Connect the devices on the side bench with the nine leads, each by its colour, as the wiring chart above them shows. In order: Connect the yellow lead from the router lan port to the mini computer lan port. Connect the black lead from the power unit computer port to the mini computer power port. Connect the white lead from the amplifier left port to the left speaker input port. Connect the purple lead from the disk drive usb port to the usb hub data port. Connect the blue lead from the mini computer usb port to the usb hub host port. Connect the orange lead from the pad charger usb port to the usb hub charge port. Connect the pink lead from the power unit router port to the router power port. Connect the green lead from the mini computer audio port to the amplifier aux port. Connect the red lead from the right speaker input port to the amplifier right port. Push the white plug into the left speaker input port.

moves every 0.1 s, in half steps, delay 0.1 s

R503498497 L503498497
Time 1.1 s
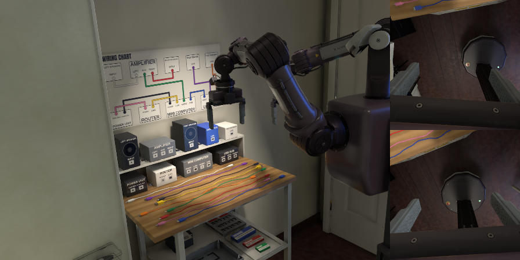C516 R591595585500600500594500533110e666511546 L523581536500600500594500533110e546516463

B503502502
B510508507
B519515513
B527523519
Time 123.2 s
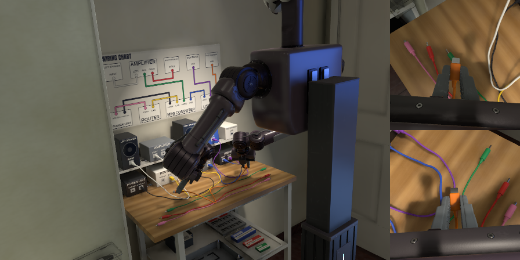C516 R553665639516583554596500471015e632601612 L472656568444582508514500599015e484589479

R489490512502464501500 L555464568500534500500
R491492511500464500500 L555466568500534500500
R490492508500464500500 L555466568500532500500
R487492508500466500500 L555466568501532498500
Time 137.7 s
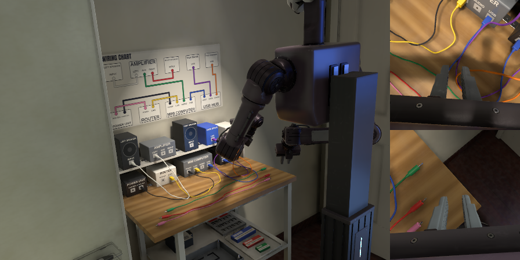C516 R601662636503584554600500494020e669609572 L534649635450585517533500595019e526604546

R495498497500520500500e437492458 L437530446500476500500
R497498498 L468516472500488500500
hold
hold
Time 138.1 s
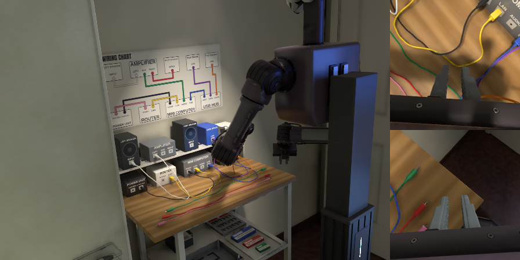C516 R600661635510584553598500482019e656608562 L523654626449585510520500598019e522604537

R504500501
hold
hold
L501500498
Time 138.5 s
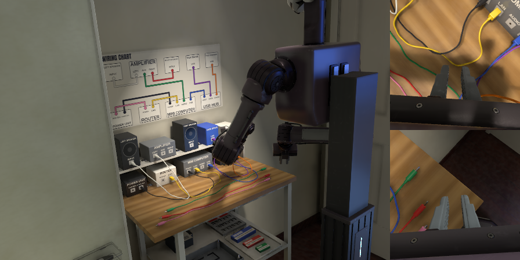C516 R600661636509584553598500482019e657608562 L524654626449585510520500598019e522604537

hold
hold
L504498501
L504500501500498500500
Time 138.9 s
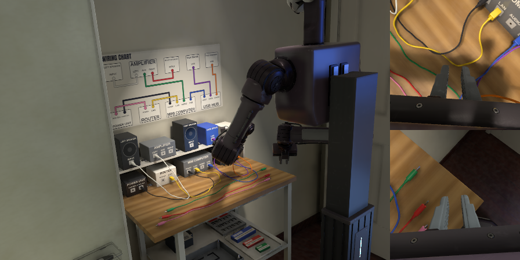C516 R600661636509584553598500482019e657608562 L524654626449585510520500598019e522604537

L503500499
hold
hold
B500501500
B500507500
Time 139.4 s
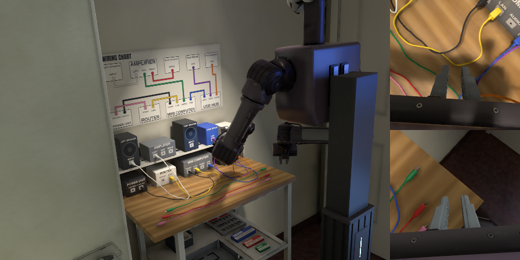C516 R600661636509584553598500483019e657608562 L524654626449585510519500598019e522604537

B500517500
B500528500
B500537500
B500545500
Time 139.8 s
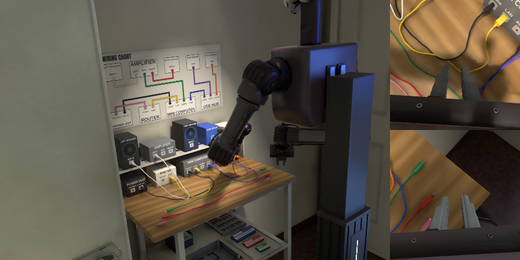C516 R595662633509584553598500483019e651608558 L519654623448585509519501598019e517604533

B500550500
B500555500
B500557500
B500558500
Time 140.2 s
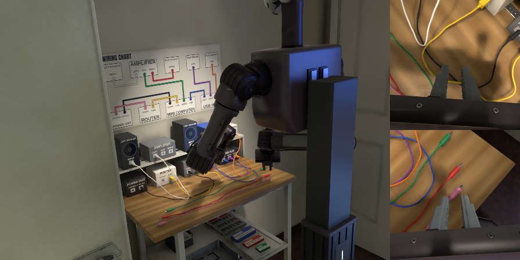C516 R573661618509584553598500483019e633608546 L497654608449585510519500598019e498604521

B500557500
B500555500
B500552500
B500545500
